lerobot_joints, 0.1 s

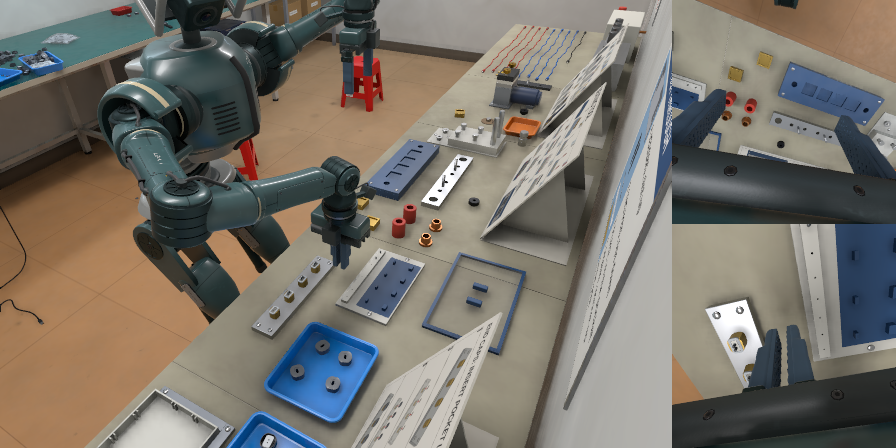R joints 90 41 -102 107 -92 79 -17, 429 -156 57, -1 0 -100, 99 -12 -2, 8. L joints 119 47 -83 115 121 -106 74, 344 172 321, 0 0 -100, 0 100 0, 110. Torso joints 351. Base. Camera 740 -846 725, -33 73 -60, 92 40 -3
{"right_j1.pos": 90.4, "right_j2.pos": 41.2, "right_j3.pos": -101.8, "right_j4.pos": 107.2, "right_j5.pos": -92.3, "right_j6.pos": 79.1, "right_j7.pos": -16.7, "right_grip.pos": 7, "left_j1.pos": 119.1, "left_j2.pos": 46.9, "left_j3.pos": -83.4, "left_j4.pos": 114.9, "left_j5.pos": 120.7, "left_j6.pos": -105.7, "left_j7.pos": 73.6, "left_grip.pos": 100, "t1.pos": 351.0, "forward.pos": 0.0, "left.pos": 0.0, "turn_left.pos": 0.0}

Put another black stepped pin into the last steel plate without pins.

{"right_j1.pos": 89.4, "right_j2.pos": 32.2, "right_j3.pos": -100.4, "right_j4.pos": 98.2, "right_j5.pos": -91.4, "right_j6.pos": 79.3, "right_j7.pos": -16.8, "right_grip.pos": 8, "left_j1.pos": 119.1, "left_j2.pos": 46.9, "left_j3.pos": -83.4, "left_j4.pos": 114.9, "left_j5.pos": 120.7, "left_j6.pos": -105.7, "left_j7.pos": 73.6, "left_grip.pos": 100, "t1.pos": 351.5, "forward.pos": 0.0, "left.pos": 0.0, "turn_left.pos": 0.0}
